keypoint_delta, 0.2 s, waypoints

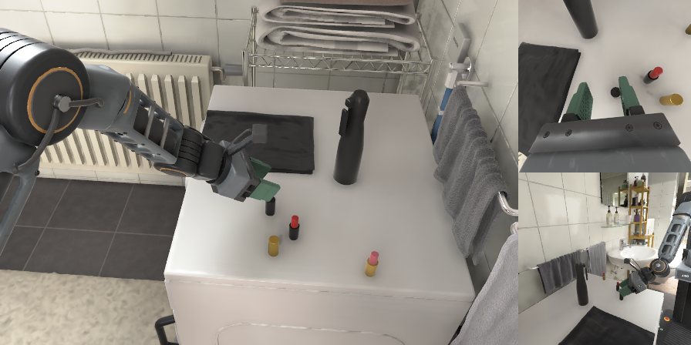R 14 629 636, 77 60 24, 30 0 -96, 44. Camera 1551, 0 69 72, 100 0 0

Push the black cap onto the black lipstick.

R506506492498500501498501501
